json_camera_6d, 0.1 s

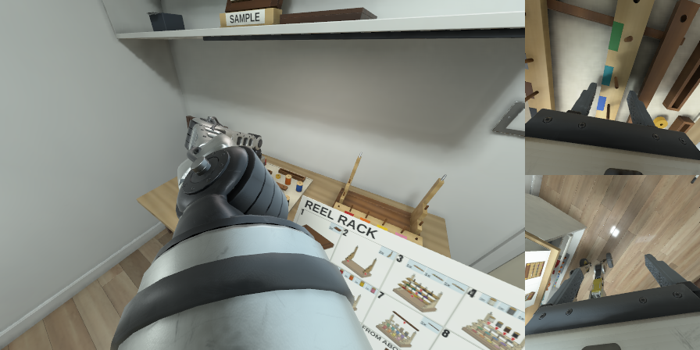R 396 440 -90, 0 80 60, 17 59 -79, 110. L -38 33 828, 0 80 60, 58 -49 65, 55. Base. Head 80 37. Camera 562, 0 -80 -60
{"right": {"position": [0.396, 0.440, -0.090], "rotation": [0.985, -0.104, 0.137, 0.172, 0.593, -0.786], "gripper": 0.110}, "left": {"position": [-0.038, 0.033, 0.828], "rotation": [-0.816, -0.347, 0.462, 0.577, -0.492, 0.651], "gripper": 0.055}, "base": [0.000, 0.000, 0.000], "head": [1.397, 0.646]}

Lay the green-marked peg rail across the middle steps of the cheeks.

{"right": {"position": [0.395, 0.440, -0.089], "rotation": [0.985, -0.104, 0.137, 0.172, 0.593, -0.787], "gripper": 0.110}, "left": {"position": [-0.038, 0.041, 0.834], "rotation": [-0.817, -0.346, 0.462, 0.577, -0.494, 0.651], "gripper": 0.055}, "base": [0.000, 0.000, 0.000], "head": [1.395, 0.646]}
